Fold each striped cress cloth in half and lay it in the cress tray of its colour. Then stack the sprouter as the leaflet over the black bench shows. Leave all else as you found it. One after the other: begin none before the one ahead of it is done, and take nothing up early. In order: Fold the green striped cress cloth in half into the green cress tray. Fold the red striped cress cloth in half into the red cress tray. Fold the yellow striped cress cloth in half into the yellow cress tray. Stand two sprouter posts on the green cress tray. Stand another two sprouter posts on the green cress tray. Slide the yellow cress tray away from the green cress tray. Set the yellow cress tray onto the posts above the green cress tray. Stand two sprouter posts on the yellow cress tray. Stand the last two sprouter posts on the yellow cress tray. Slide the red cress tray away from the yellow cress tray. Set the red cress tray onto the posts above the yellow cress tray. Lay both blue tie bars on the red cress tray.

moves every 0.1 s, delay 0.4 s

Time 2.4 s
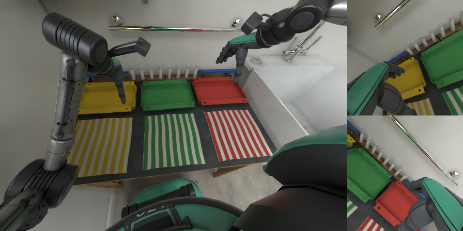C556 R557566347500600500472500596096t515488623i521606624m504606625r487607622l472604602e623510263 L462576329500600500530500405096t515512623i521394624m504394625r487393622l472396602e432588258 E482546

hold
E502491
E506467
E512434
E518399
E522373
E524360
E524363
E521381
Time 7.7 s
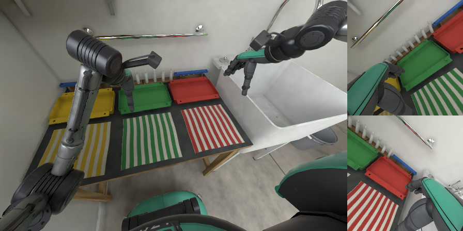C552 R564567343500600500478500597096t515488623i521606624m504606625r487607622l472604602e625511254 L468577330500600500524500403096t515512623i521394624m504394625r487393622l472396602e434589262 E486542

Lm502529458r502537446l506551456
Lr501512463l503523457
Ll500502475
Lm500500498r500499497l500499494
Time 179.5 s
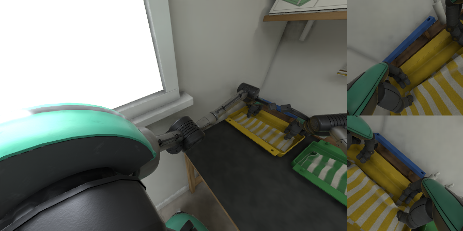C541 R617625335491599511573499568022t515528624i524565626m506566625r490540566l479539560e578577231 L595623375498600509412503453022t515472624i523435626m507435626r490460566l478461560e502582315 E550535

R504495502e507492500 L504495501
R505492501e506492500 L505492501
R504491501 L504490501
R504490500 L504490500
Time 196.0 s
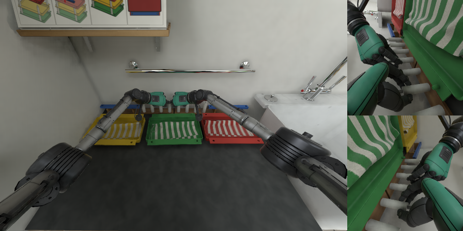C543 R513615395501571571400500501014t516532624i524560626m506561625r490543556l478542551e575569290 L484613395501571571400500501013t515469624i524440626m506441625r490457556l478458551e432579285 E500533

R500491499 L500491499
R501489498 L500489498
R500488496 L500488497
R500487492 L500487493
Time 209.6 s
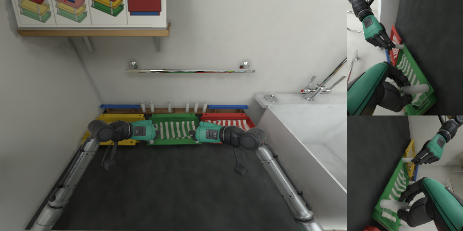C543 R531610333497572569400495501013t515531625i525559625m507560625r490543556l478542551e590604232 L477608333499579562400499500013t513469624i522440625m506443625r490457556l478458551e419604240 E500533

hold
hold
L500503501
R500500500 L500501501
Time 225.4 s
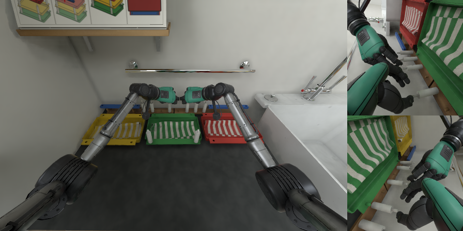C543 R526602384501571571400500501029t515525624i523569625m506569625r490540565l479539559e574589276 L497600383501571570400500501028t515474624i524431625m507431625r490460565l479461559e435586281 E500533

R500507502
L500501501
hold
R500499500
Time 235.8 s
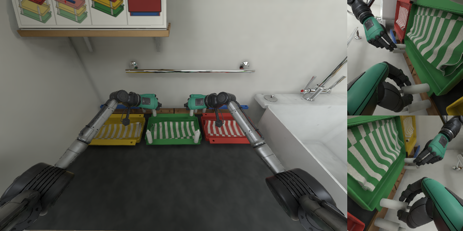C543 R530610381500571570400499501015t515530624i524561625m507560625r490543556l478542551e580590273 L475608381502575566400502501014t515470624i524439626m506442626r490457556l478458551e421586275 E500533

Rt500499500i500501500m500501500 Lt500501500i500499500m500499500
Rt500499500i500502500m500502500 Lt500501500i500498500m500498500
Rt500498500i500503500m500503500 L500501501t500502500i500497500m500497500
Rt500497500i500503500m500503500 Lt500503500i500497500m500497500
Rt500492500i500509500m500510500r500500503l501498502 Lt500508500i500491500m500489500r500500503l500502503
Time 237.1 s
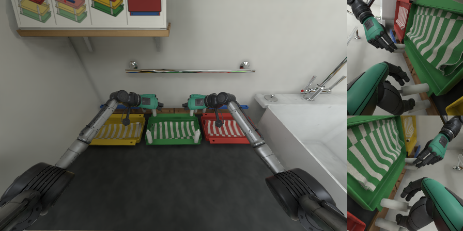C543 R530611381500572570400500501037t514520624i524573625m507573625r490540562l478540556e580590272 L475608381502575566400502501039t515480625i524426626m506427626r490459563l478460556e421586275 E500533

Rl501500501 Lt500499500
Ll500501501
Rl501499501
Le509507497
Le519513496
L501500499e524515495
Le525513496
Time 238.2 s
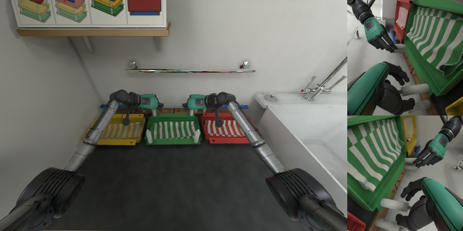C543 R530610381500572570400500501037t514520624i524573625m507573625r490540566l479539560e580590272 L475608381502575566400502501038t515479625i524427625m507427625r490459566l478461560e427590274 E500533

hold
hold
R500497499 L500496500
R500494499 L500493500
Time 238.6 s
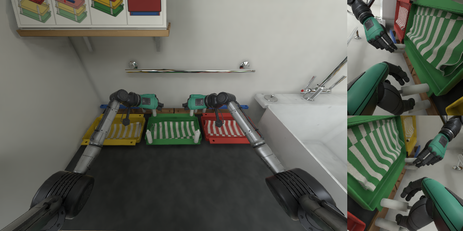C543 R530610381500572570400500501037t514520624i524573625m507573625r490540566l479539560e580590272 L475608381502575566400502501038t515479625i524427625m507427625r490459566l478461560e433593274 E500533

R500490499 L500490499
R500487498 L500488498
R500484498 L500484498
R500482497 L500481497
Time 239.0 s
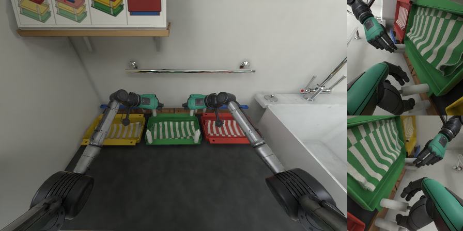C543 R530610381500572570400499501037t514520624i524573625m507573625r490540566l479539560e580590272 L475608381502575566400502501038t515479625i524427625m507427625r490459566l478461560e433593273 E500533

R501478494 L500477494
R501475492t501497500i500503500m500503500 L500475492t500503500i500497500m500497500
R500480490499500500500t501494500i500506500m500507500 L500481491499497499500t500509500i500491500m500492500
R498489490498500500500 L499489491498493498500
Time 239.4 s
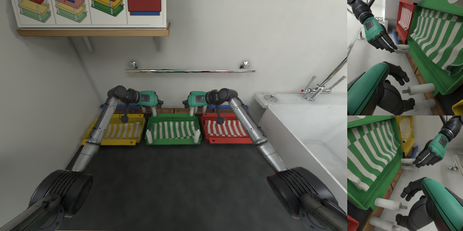C543 R530605380500572570400499501037t514520624i524573625m507573625r490540566l479539560e581589273 L475602380502575566400502501038t515479625i524427625m507427625r490459566l478461560e433592274 E500533

R496497490497501500500 L496497490496489497500
R494500490497501500500 L494498490496487496500
R492500489496501500500 L491500490495486496500e503510488
R490500489496501500500 L489499490496486496500
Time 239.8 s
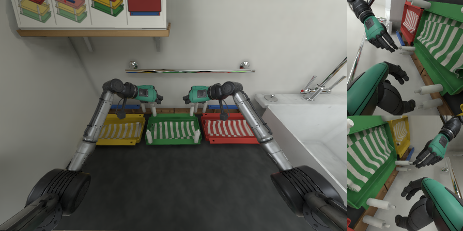C543 R530596377500572569400499501046t515517624i524577625m507578625r490540566l479539560e583588274 L475594377501575566400503498049t515485625i524421625m507421625r490459566l478461560e431591275 E500533

R487500489497501500500 L486500489495486496500
R486501488497500500500 L484501489495486496500
R485501488497500500500 L482501489495486496500
R485501488497501500500 L481501488496486496500
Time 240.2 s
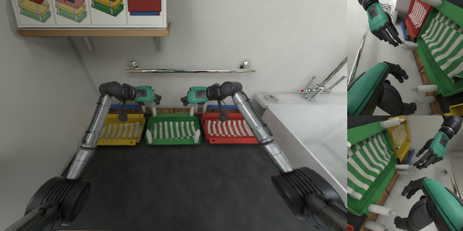C543 R528596373501575566400499503049t515515624i524579625m507580625r490540566l479539560e583588273 L472594373494579561402508480055t515488625i524418625m507419625r490459566l478461560e431595271 E500533

R484501488496501500500 L480500488496486496500
R483501488496501500500 L480500488495486496500
R484502488497501500500 L479501488495486496500
R485503488497501500500 L479502488495486497500
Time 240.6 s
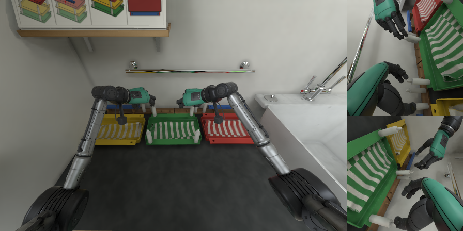C543 R522597368502578563400500503049t515515624i524579625m507580625r490540566l479539560e582589272 L465595368487583554409512460055t515488625i524418625m507419625r490459566l478461560e431598266 E500533

R485502488497500500500 L479502488495486497500
R486502489496500500500 L479501488495486496500
R488502489496501500500 L480501487495486496500
R490502489497501500500 L481501487496485496500e504506491
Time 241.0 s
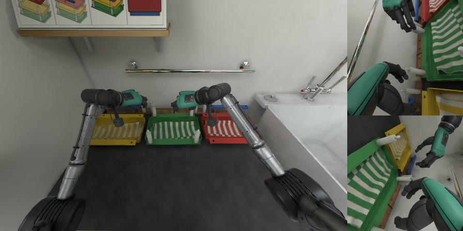C543 R515598363503581559400500505049t515515624i524579625m507580625r490540566l479539560e579590272 L456595363483587545420514442055t515488625i524418625m507419625r490459566l478461560e430600261 E500533

R491503489497501500500 L483502487495486496500e506505492
R493504490497501500500 L484503487495486496500
R494505491497501500500 L484504487495486497500
R495507491497501500500 L484508486495486497500
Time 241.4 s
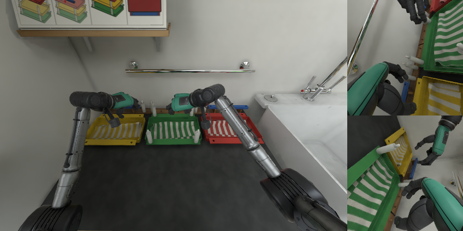C543 R510599358503584555400500506049t515515624i524579625m507580625r490540566l479539560e577591272 L448596357479591535433513427055t515488625i524418625m507419625r490459566l478461560e429602257 E500533

R495509491497501501500 L484510486495486496500
R495511491497501501500 L484511486495486496500e496504488
R495512491497501500500 L485513486495486496500e489503486
R495513492497501500500 L484514485496486497500e491503485
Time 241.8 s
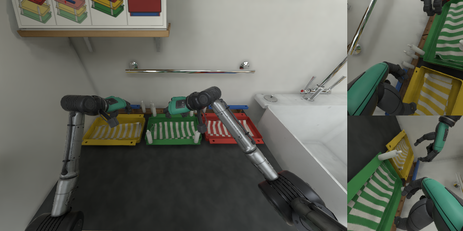C543 R507601354504586551400501507049t515515624i524579625m507580625r490540566l479539560e576593271 L441598352479594525450512414055t515488625i524418625m507419625r490459566l478461560e431604254 E500533

R496515492497501500500 L484516485495486497500
R497515492497502500500 L485517485495486496500
R498515492e497507491 L486517485495486496500
R498515492498501500500 L487517486496487497500
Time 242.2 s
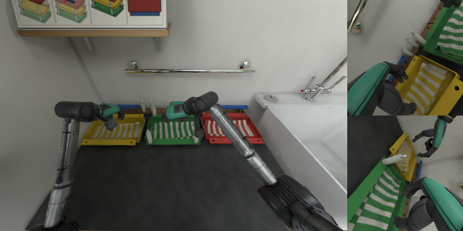C543 R505606351504588548400500509049t515515624i524579625m507580625r490540566l479539560e575594269 L435603346481597515469508405055t515488625i524418625m507419625r490459566l478461560e430606249 E500533

R498513493498501501500 L488515488497489497500
R499510495498501501500 L491512490497491498500e496501490
R500506497 L494506494498495499500e493500494
hold
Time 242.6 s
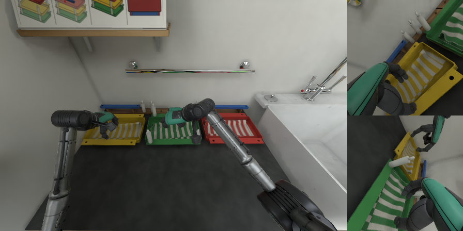C543 R504612347505589544401501511049t515515624i524579625m507580625r490540566l479539560e574597266 L429610339484599505489503401055t515488625i524418625m507419625r490459566l478461560e430608243 E500533

hold
hold
R500505500 L500506499
R499511500 L499512499
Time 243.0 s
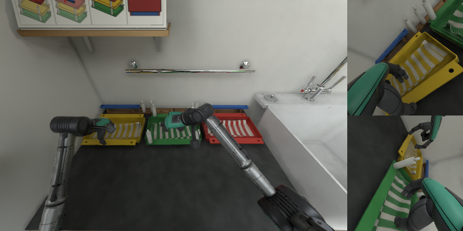C543 R504616345505590542401500512049t515515624i524579625m507580625r490540566l479539560e574598264 L426614336486599501499500400055t515488625i524418625m507419625r490459566l478461560e430608239 E500533

R499516500 L499517499
R499517500 L498518499
R500517500 L499518498
R500514500 L499515498
R500509500 L499510497
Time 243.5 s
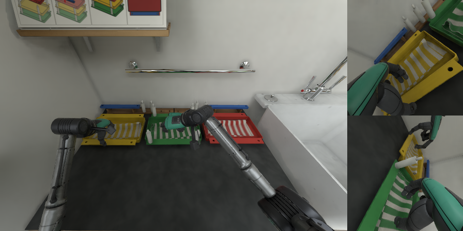C543 R503618345505590542401500512049t515515624i524579625m507580625r490540566l479539560e574599263 L425616336486599500499500400055t515488625i524418625m507419625r490459566l478461560e430609238 E500533

R499505499 L499505497
R499502496 L499501495
R499500494 L500500494
R500500493i500501500 L500500493
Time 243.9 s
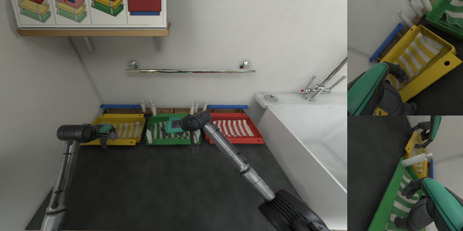C543 R503625345505590542401500512049t515515624i524579625m507580625r490540566l479539560e574600261 L425623335486599500499500400055t515488625i524418625m507419625r490459566l478461560e430609234 E500533

R500500493 L500500494
L500500496
hold
R501500500
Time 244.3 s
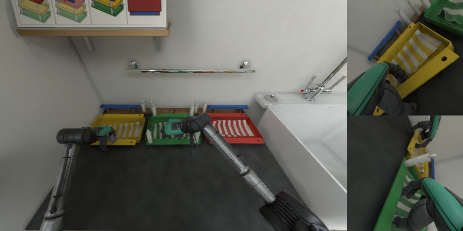C543 R503626344505590543401500512049t515515624i524579625m507580625r490540566l479539560e574601260 L424625334486599500499500400055t515488625i524418625m507419625r490459566l478461560e430609231 E500533

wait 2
R500500497 L501499497
R500500494 L501499494
R500500492 L501500491
R500500490 L501500490
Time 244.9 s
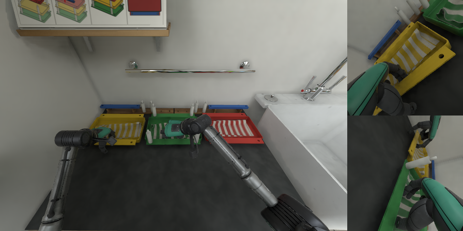C543 R503626342505590542401500512050t515514624i524580625m507580625r490540566l479539560e575601259 L424625332486599500499500400055t515488625i524418625m507419625r490459566l478461560e430609230 E500533

R500500488i500499500 L501500489
R500500487 L501499488i500501501
R499500487 L502499487
R500500487 L502499488e494498487
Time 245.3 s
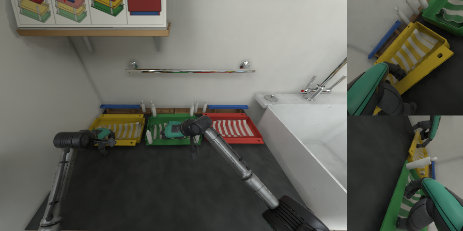C543 R503626341505590542401500512050t515514624i523580625m507580625r490540566l479539560e576602258 L425625330486599501499500400056t515488625i524418625m507418625r490459566l478461560e430610228 E500533

R500500488i501500500 L501500488e493497488
R500500489 L501500489m499501501
R500500490 L501500490
R500500492 L501499493i500502499
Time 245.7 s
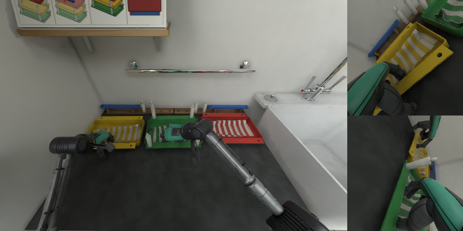C543 R503626336505590542401500512050t514514624i523579625m507580625r490540566l479539560e577603255 L425625325486599501499500400056t515489625i524418626m507418625r490459566l478461560e431610223 E500533

R500500495i501500500 L501500496
Lm500500499
Rt502500500 L500500499
hold
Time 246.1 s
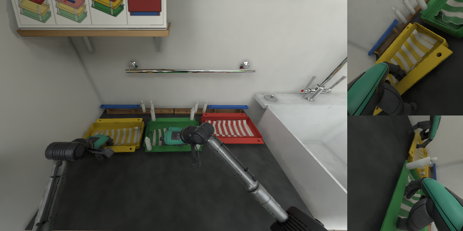C543 R503626332505590542401500512050t514514624i523579625m507580625r490540566l479539560e579603252 L426625321486599501499501400056t515489625i524418626m506418626r490459566l478461560e429609219 E500533

Li499501500m501500500
Rt502499501
hold
R500499500
R500498500t502500500
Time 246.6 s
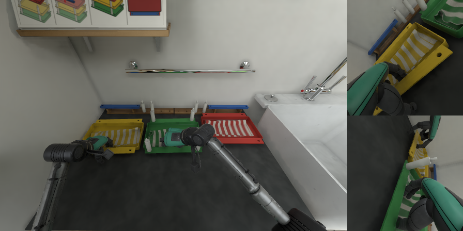C543 R503626331505590542401500512050t515514624i524579625m507580625r490540566l479539560e579603251 L426625320486599500499500400055t515489625i523418625m506418625r490459566l478461560e429609218 E500533

R500495501 Li500501500
R500490502
R500485503 Li501501501
R500481504500500500500t499500500
R499477503
R498471503i499500500e493496513 Li500501500
